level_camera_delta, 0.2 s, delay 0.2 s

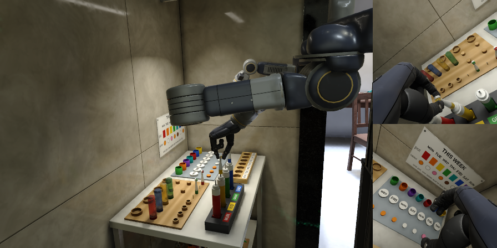R 185 241 1282, 0 100 0, -93 0 37, 50, tips 15 15 124, 23 79 125, 7 79 125, -10 40 66, -21 39 60. L 101 321 866, -5 100 4, 94 6 -33, 0, tips 16 -38 124, 16 -57 125, 7 -45 62, -10 -43 56, -22 -41 51. Base. Camera 545, -1 23 97, 100 6 0

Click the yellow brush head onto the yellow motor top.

R500499499500500500501t500500500i500500500m500500500r500500499l499501499 L500505498499509500500t501487496i502514495m500500500r500501500l500500500 B500500500
